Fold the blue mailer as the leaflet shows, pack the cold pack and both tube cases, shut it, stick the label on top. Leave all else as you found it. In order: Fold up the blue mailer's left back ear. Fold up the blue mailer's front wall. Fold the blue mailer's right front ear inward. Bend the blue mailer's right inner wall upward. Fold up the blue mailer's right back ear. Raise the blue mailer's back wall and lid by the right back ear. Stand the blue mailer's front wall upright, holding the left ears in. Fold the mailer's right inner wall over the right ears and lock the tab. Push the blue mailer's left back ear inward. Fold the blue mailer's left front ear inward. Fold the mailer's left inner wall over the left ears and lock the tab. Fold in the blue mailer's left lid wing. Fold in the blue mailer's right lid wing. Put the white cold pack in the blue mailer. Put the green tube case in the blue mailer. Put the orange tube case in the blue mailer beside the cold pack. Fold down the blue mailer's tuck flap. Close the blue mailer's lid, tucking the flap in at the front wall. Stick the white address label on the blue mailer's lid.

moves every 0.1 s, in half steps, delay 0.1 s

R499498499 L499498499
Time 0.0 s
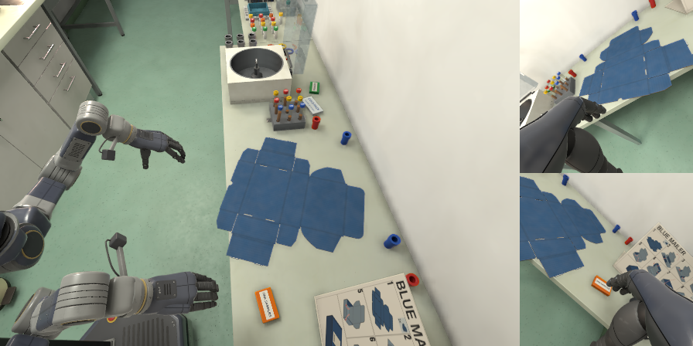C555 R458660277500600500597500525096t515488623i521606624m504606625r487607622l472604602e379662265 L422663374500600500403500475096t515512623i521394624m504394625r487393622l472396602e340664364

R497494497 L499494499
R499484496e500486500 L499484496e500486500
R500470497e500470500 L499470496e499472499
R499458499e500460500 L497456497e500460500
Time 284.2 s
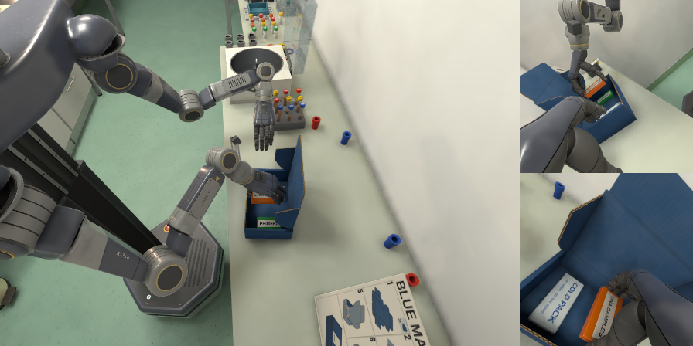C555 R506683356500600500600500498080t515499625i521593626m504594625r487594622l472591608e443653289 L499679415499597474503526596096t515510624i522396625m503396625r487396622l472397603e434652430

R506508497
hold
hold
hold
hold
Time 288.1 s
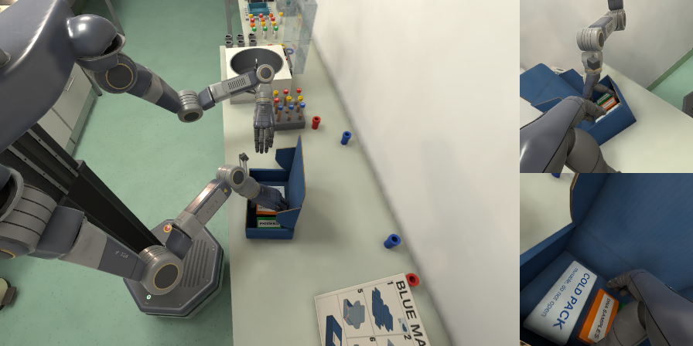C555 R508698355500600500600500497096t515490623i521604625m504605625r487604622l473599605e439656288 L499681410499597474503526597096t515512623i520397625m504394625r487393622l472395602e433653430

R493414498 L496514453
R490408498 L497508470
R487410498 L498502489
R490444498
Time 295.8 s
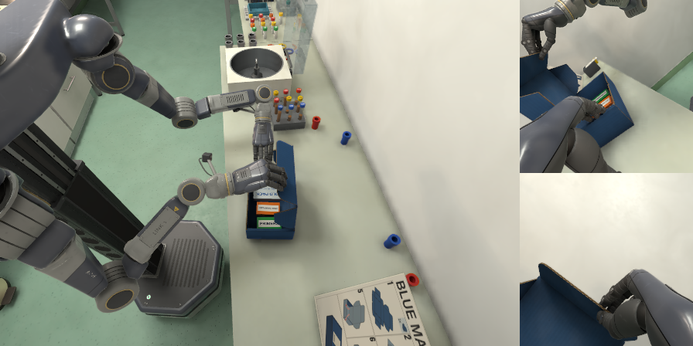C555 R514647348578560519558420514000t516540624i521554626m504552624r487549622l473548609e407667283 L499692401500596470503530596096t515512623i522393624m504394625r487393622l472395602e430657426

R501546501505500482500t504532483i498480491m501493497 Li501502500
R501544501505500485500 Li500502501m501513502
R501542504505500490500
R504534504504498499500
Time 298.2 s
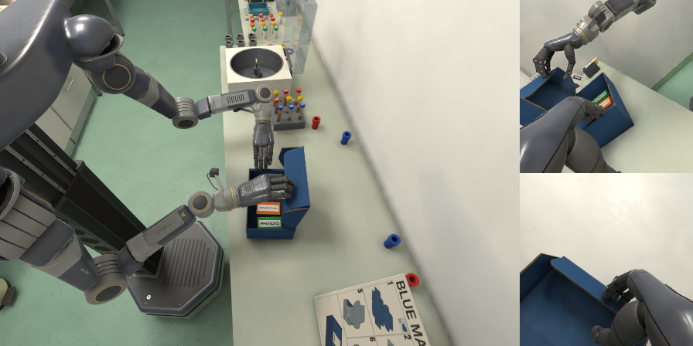C555 R517663348577560519558420515045t515519624i521575625m504583624r487578622l473576610e403668285 L499692401500596470503530595096t515512623i521394624m504394625r487393622l472395602e430657426

R495508497498502513500m500493501r500496500 Li500501500m501511502
R472486496495502521500m500492501r500494500
R463468498494500529500m501493501e519496486
R469458498494500535500m500494500r500499500e564490470
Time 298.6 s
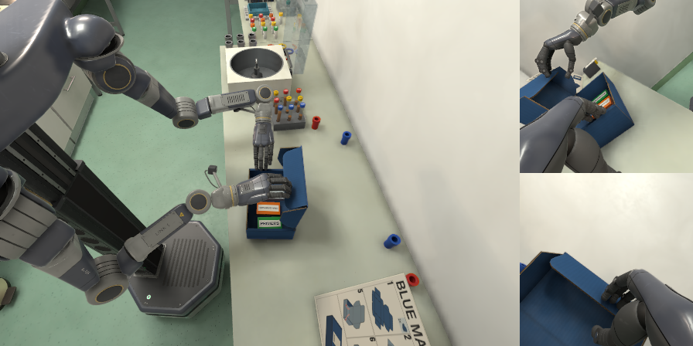C555 R512660348569571517569429516041t515519624i521574625m504576625r487573622l473576610e404667284 L499692401500595470503530595096t515512623i521395624m504394625r487393622l472395602e431657426

R489452499491500538500m500495500e614476463
R507446502491498538500r500501500
R521448503491498538500r500501500 Lm500510502
R531456502491500538500m500501500
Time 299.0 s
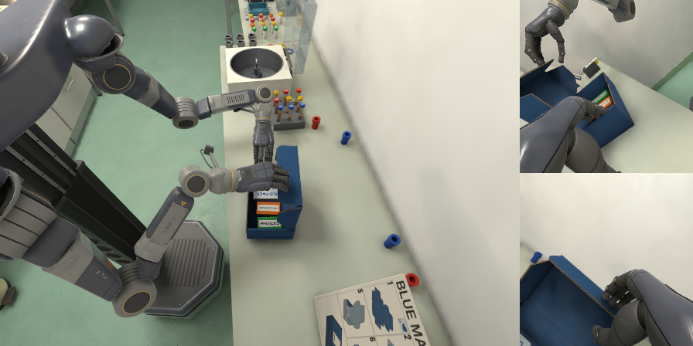C555 R512651347550586512583449520039t515519624i521574625m504572625r487574622l473576610e424662279 L499692401500595470503530595096t515512623i521395624m505394625r487393622l472395602e431657426

R537462502491502535500m500502500
R538468504492502534500 Li499500499
R535476509494508532500
R530482516495514531500
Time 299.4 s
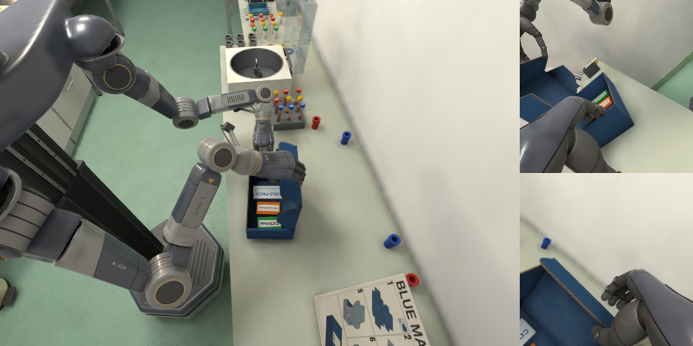C555 R519643348522597505595477521040t515519624i521574625m504574625r487575622l473576610e453644283 L499692401500595470503530595096t515512623i521395624m504394625r487393622l472395602e430657426

R526486523495520531500 Li500499499
R521490524496520528500 Li500498499
R510494515498512515500t500501500
Li499498498
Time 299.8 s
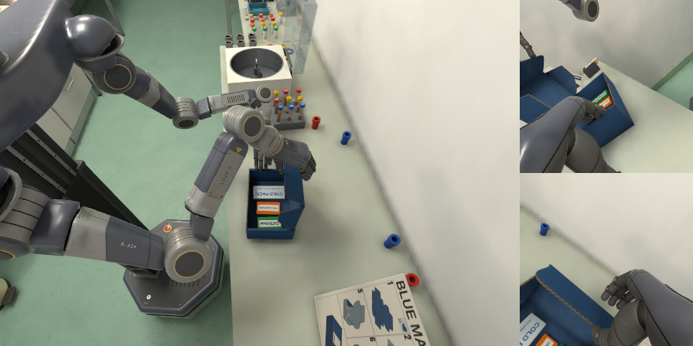C555 R523641353503600500600497509040t515519624i521574625m504574625r487575622l473576610e462633293 L499692402500595470503530595096t515512623i521394624m504393625r487393622l472395602e430657426

hold
Li499498498
Li500497498
Li500497498
R500504500 Li500497498
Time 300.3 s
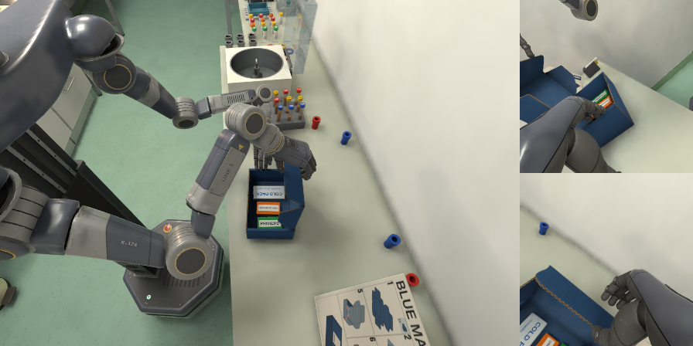C555 R523641353504600500600496509039t515519624i521574625m504574625r487575622l473576610e462633293 L499692402500596470503530595096t515512623i521393624m504393625r487393622l472395602e430657426

Li500497498m499511503
hold
hold
Li500497498
hold
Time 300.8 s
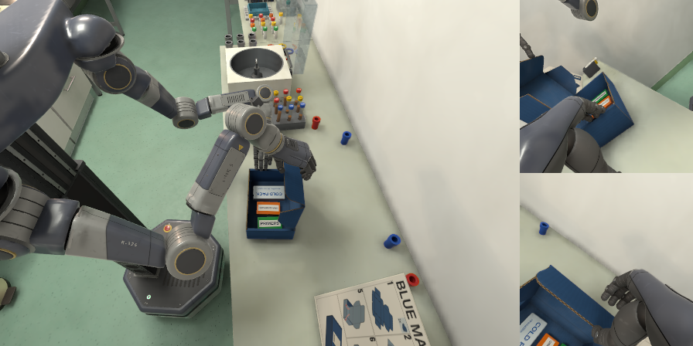C555 R523641353504600500600496509040t515519624i521574625m504574625r487575622l473576610e462634293 L499692402500596470503530595096t515512623i521393623m504392625r487393622l472395602e430657426

Lm500513502
hold
Li500496498
hold
hold
Lm500513503
hold
hold
hold
Lm500514503
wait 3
Rt501501501 Lm500515503
hold
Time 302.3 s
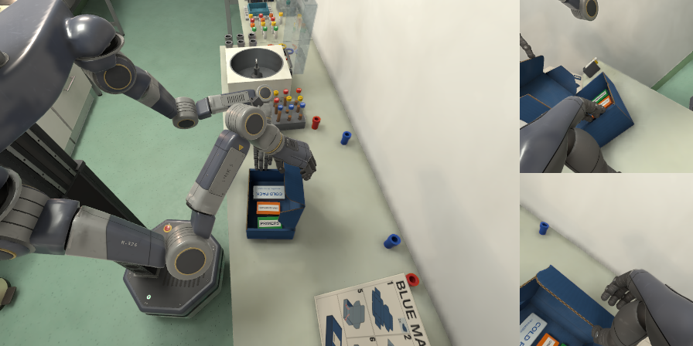C555 R523641353504600500600496509040t515519624i521574625m504574625r487575622l473576610e462634293 L499692402500596470503530595096t515512623i521392623m504393625r487393622l472395602e430657426

hold
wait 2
Rt500502499 Lm500515502
hold
hold
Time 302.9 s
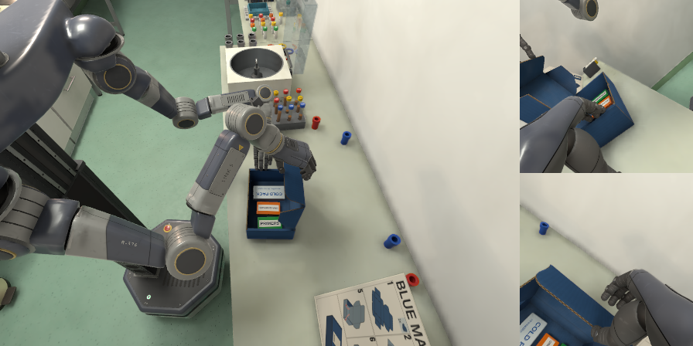C555 R523641353504600500600496509039t515519625i521574625m504574625r487575622l473576610e462634293 L499692401500595470503530595096t515512623i521392623m504393625r487393622l472395602e430657426

R518490500
R534484502
R523504501t500500499
R503532500499500501500t500499500e493510493
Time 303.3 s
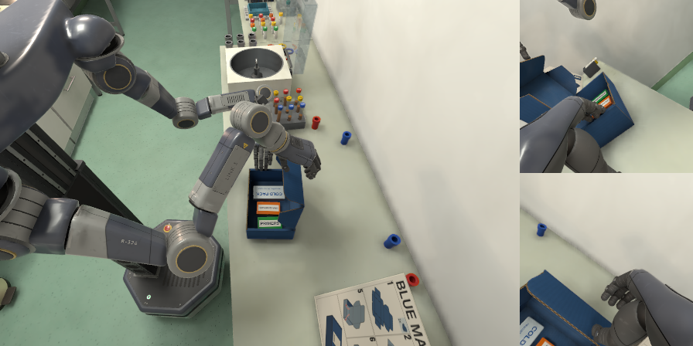C555 R527639353503600500600497509038t515521624i521574625m504574625r487575622l473576610e463631294 L499692401500596470503530595096t515512623i521392623m504393625r487393622l472395602e430657426

R494544500e488518489 Li501497498m500515503
R493544498501500501500
R493546498
R489546499
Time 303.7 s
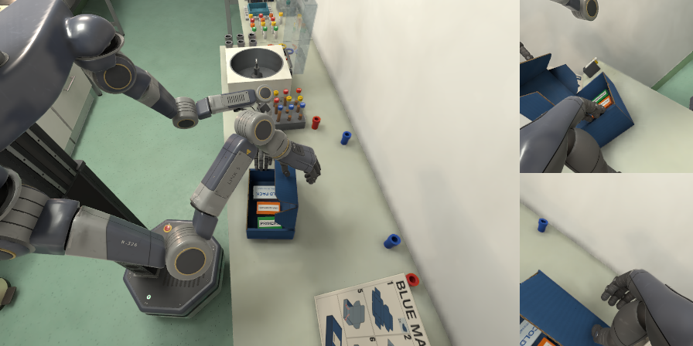C555 R527647353502600500600498509039t515520624i521574625m504574625r487575622l473576610e461634293 L499692401500596470503530595096t515512623i521392623m504393625r487393622l472395602e430657426

R466540501499500496500
R441534499499500490500
R429538499502500485500t500499500 Lm500516503
R428542500503500479500
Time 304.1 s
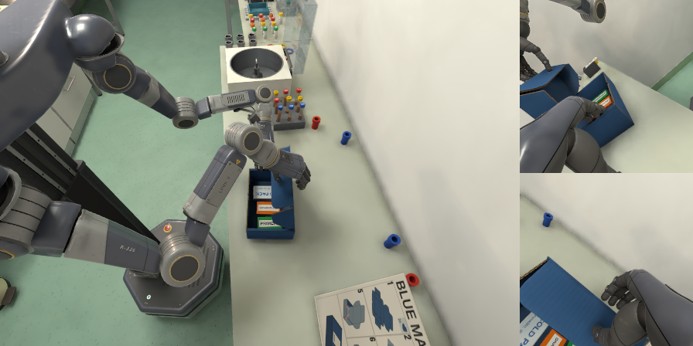C555 R518656353507600500599493509039t515520624i521574625m504574625r487575622l473576610e452646289 L499692401500595470503530595096t515512623i521392623m504393625r487393622l472395602e430657426

R432548499503500473500e425564470
R435552499502500469500t500500501e411562469
R443556500502500466500
R453556499502500466500 Li500496498
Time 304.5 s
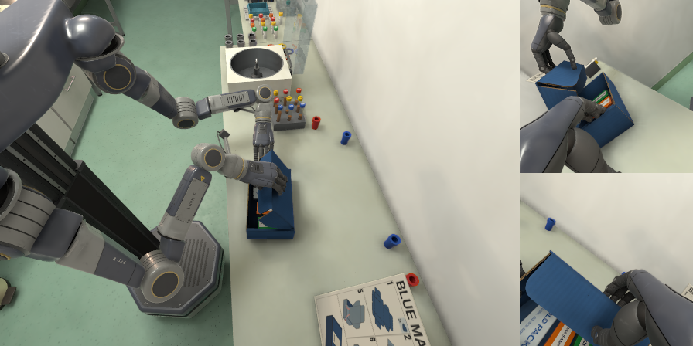C555 R505666353528596502595471509042t515518625i521575625m504574625r487575622l473576610e433659283 L499692401500595470503530595096t515512623i521392623m504393625r487393622l472395602e430657426

R462556499503500470500t499502500i500498500
R472554501503500473500 Lm500516502
R479554500501500480500t499504499
R482548500501500489500i499497500
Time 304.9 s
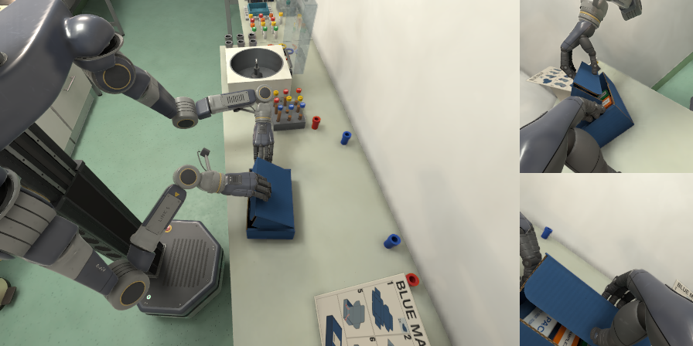C555 R498677353549587504587451508044t515516625i521575625m504575625r487575622l473576610e409667283 L499692401500595470503530595096t515512623i521392623m503394625r487393622l472395602e430657426

R482526500500500506500t500506499
R479506500499500523500t500506499 Lm501515502
R476506500497500532500i500497500r500495500l500496500
R474518501497500532500t500499500i501498500r501500500l500501500e550492490 L499510501
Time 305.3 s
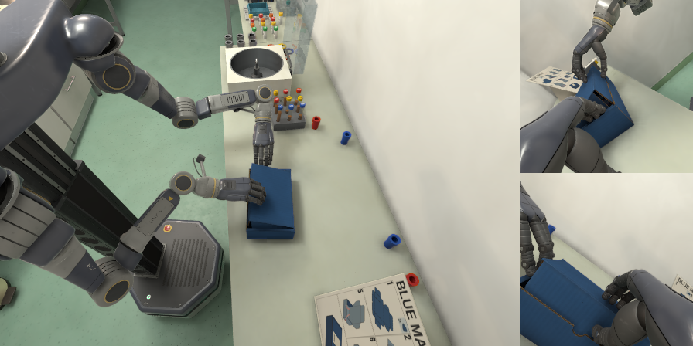C555 R493681353542591504590458508040t515522624i520576626m504577626r487574622l473576610e409667283 L499692401500595470503530595096t515512623i521392623m504394625r487393622l472395602e430657426

R474528501497500527500r500501500 L498490504
R477536502497498521500i501496499m500494499 L498468507510498502500i500499499
R486528499499500511500m500495499 L499450525i500499500
R492524497m500495499 L499438541503496500500m500505501
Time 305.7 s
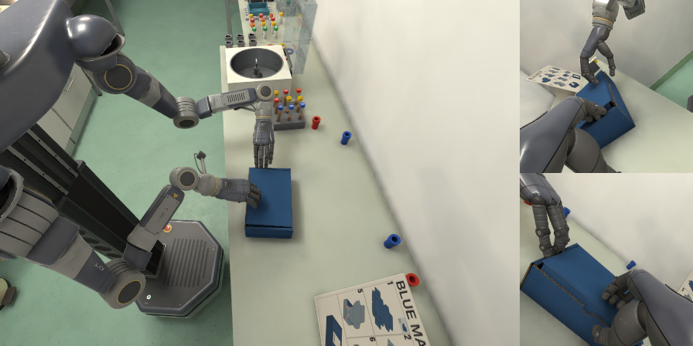C555 R488688354525597502596475509039t515520624i521573625m504575625r487574622l473577610e412666283 L499688403499596473502527596096t515512623i521395624m504405627r487393622l472395602e431656427

R496522498i500501500 L489440536503490500500i500499500m500490499e496488525
R496522498 L480442523504482502500m500487498e476496527
R493520498500500503500 L470444503505474503500m500489498e459506520
R496520498i499502501m501498501 L464446487508468503500e452516503
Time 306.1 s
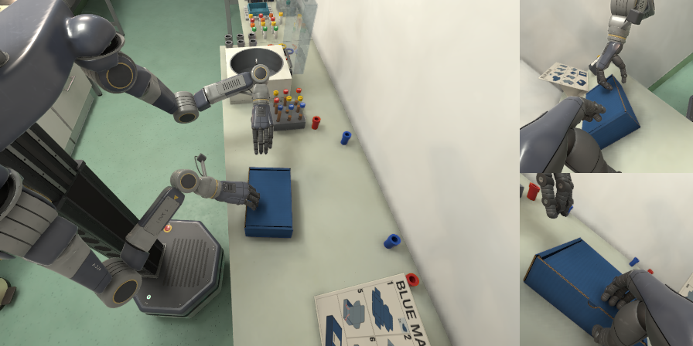C555 R488690354526596503596474509038t515520624i521573625m504574624r487575622l473577610e410667283 L496675410501597476492524597096t515512623i521395624m504397626r487393622l472395602e426655432

L463446479508466503500
L463448477507466505500
Rm501497501 L463448477507464505500e467514490
L463446477508464503500e469508498
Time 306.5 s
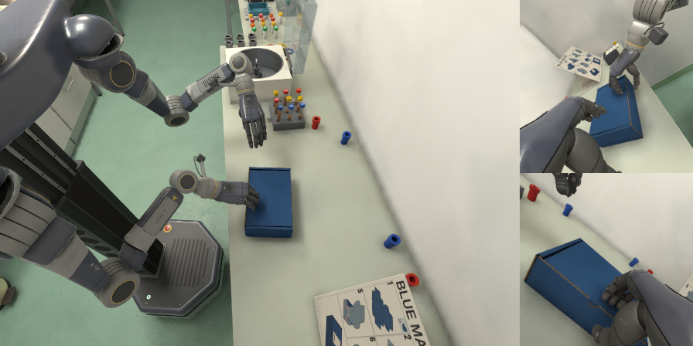C555 R487690354527596503596473509039t515520624i521574625m504574624r487575622l473577610e410667283 L488663406504598483466518592096t515512623i521395625m504394625r487393622l472395602e417659429

L463446479508466503500e476504500
Rm501497502 L463448479505466503500e481498512
L464448478505466503500e483490529
L467450478507468505500e489482539
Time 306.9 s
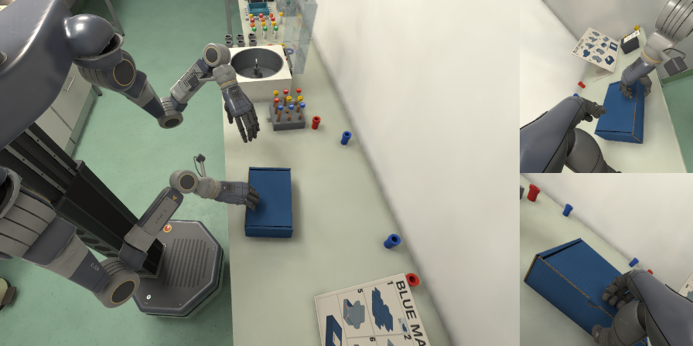C555 R488690354527596503596473509039t515520624i521574625m504574625r487575622l473577610e410667283 L480651402506599490442512581096t515512623i521395625m504394625r487393622l472395602e413659432

L480470486503480503500e496484525
hold
hold
Rm500498502
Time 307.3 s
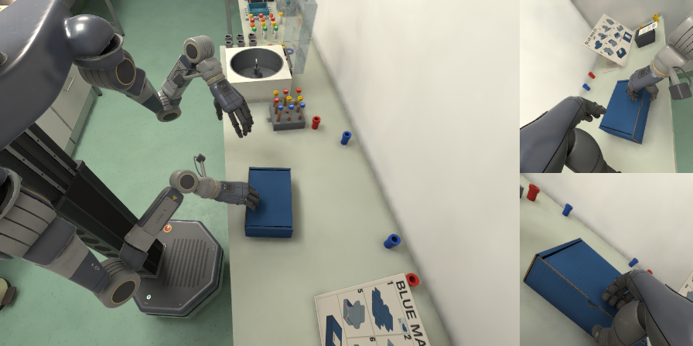C555 R488690353527596502596473509039t515520624i521574626m504574625r487575622l473577610e410667283 L476646400506600493433509573096t515512623i521395625m504394625r487393622l472395602e412657435

R496514498
R496506498i501501500
R499500499i501500500
R499494499 L499498499
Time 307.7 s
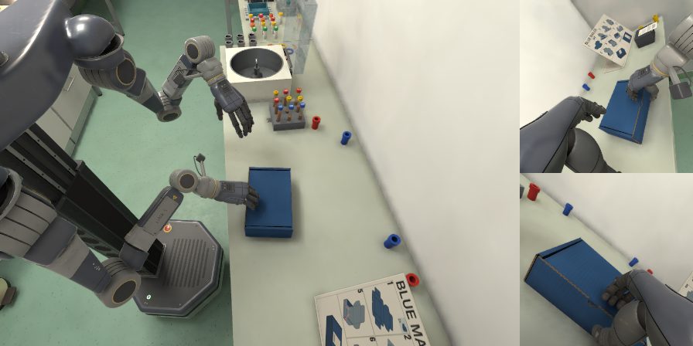C555 R487689353526597502596474509039t515520624i521575626m504574626r487575622l473577610e411667283 L476646400506600493433509574096t515512623i521395625m504394625r487393622l472395602e412657435

R499478499i500499500
R497460497
R496452498m500501499
R497456500m500502499
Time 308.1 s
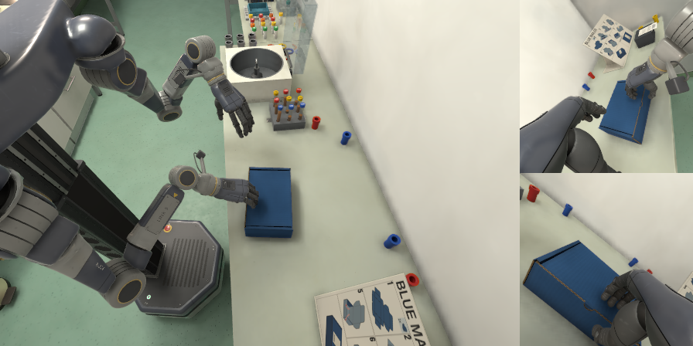C555 R487684353524597502597476509038t515520624i521574626m504572627r487575622l473577610e415666283 L477646400506600493433509574096t515512623i521395625m504394625r487393622l472395602e412657435

R499472499
hold
hold
hold
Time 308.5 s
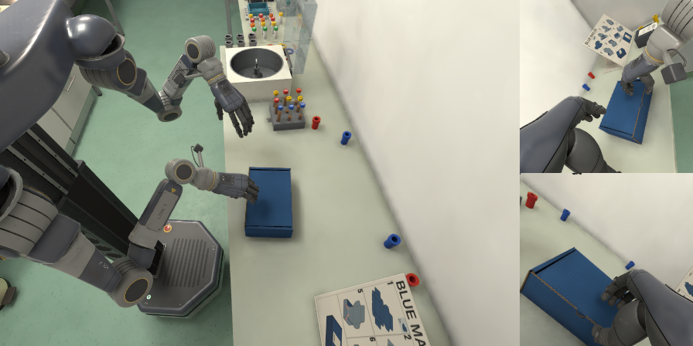C555 R487679354524597502597476509039t515520624i521574626m504574626r487575622l473577610e418665283 L476646400506600493433509574096t515512623i521395625m504394625r487393622l472395602e412657435

hold
hold
R497500497
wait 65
R496498474500498497500t500498500i500501499m500501499r500501500l500501500
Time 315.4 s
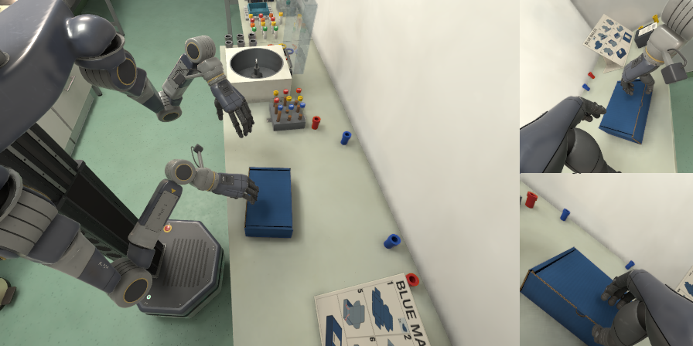C555 R487679353524597502597476509039t515520624i521574626m504574626r487575622l473577610e418665283 L477646400506600493433509574096t515512623i521395625m504394625r487393622l472395602e412657435

R493498450500496494500t500497500i500502499m500502499r500502500l500502500
R490496444503496495500i500502500
R492492446503496495500
R492492434502496490500e353482591
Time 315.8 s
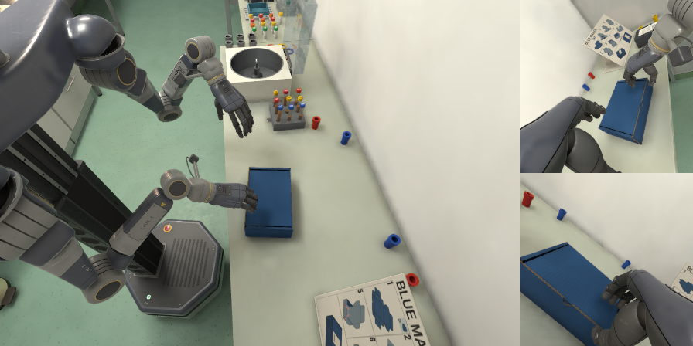C555 R486678342527596505595472511043t514518624i521576625m504576625r487576622l473579610e391668291 L476646400506600493433509574096t515512623i521395625m504394625r487393622l472395602e412657435

R492496422501496489500e374470578
R487500410501496489500
R489498400502494490500
R488498393502494490500
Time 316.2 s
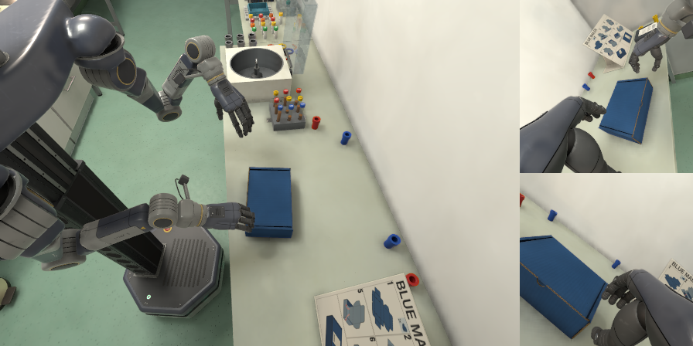C555 R484677326534594507593466513043t514517624i521576625m504576625r487576622l473579610e372663302 L476646400506600493433509574096t515512623i521395625m504394625r487393622l472395602e412657435

R488496393501494489500
R486496394501494489500
R488496396502494487500
R488496396503494489500
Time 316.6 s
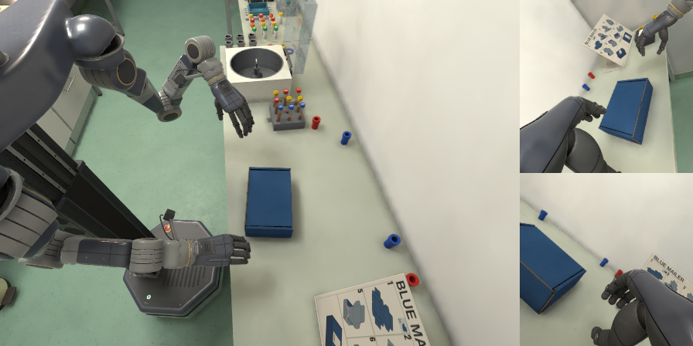C555 R482676301542590511588456518043t514517624i521576625m504576625r487576622l473579610e364659301 L477646400506600493433509574096t515512623i521395625m504394625r487393622l472395602e412657435

R489496395503496489500
R490494396502496487500e538516512
R488494396502494487500e556522515
R488494396502494487500e569526503
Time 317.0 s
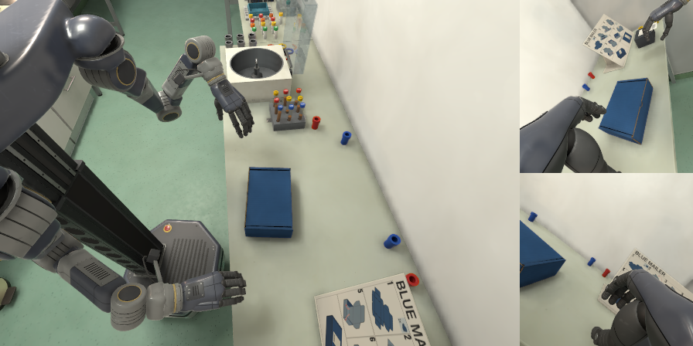C555 R480675278550586515583448520043t514517624i521576625m504576625r487576622l473579610e372662303 L477646400506600493433509574096t515512623i521395625m504394625r487393622l472395602e412657435

R489494397503494489500e581526489
R489494397502494490500
R489496397502494490500
R487496399503494489500
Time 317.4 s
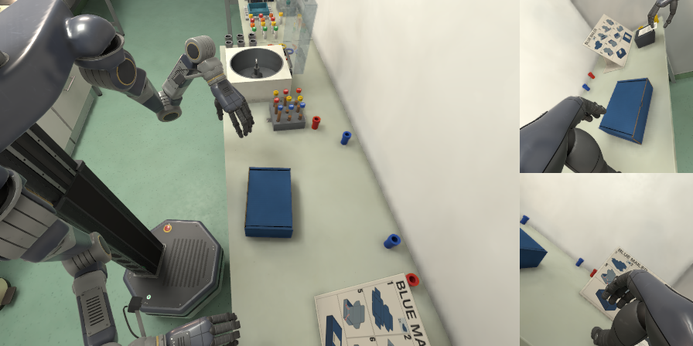C555 R479674258556581518578442523043t514517624i521576625m504576625r487576622l473579610e386666300 L477646400506600493433509574096t515512623i521395625m504394625r487393622l472395602e412657435

R487496399503494489500
R487496399502494490500
R487496399502494490500
R489494397502494490500
